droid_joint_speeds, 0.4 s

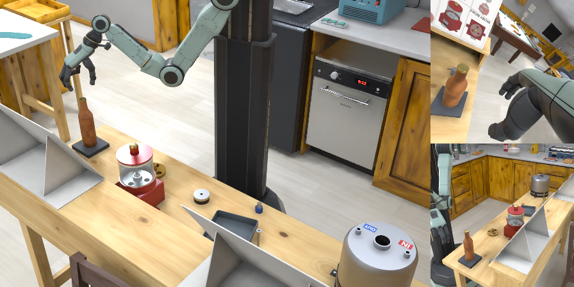R joints 72 27 106 20 -100 -24, 340 -534 228, 1 0 -100, 78 -63 0, 71, tips 19 11 149, 31 101 150, 8 101 150, -13 48 79. Torso joints 666. Base. Camera 1813 731 1237, -75 -34 -58, -41 91 -1

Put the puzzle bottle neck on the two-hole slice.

[0.02, 0.00, -0.03, -0.01, 0.02, -0.01, 0.38, 0.000, 0.000, 0.000, 0.000, 0.000, 0.000, 0.000, 0.000, 0.000, 0.000, 0.000, 0.000, 0.000, 0.000, 0.000, 0.000]
